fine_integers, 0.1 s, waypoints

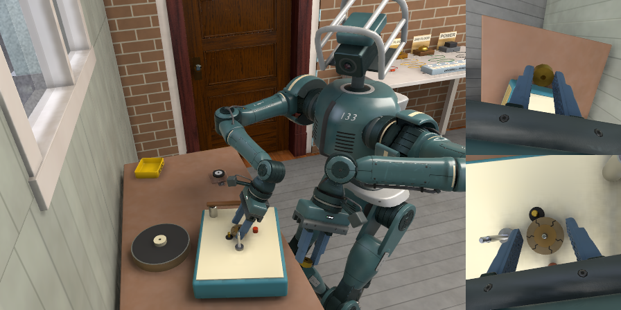R 490 15 100, 45 -18 -87, -37 -93 -1, 59. L 487 313 230, 44 9 -89, 86 -31 40, 27. Base. Camera 885 733 818, -42 -76 -50, -86 51 -6
48959,1536,10004,29012,-5630,7581,5924,48706,31268,23032,23161,17082,6260,2672,0,0,0

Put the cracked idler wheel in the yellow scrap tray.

49131,1434,10004,29068,-5516,7626,1924,48779,31276,22993,23171,16995,6222,0,43,23,7
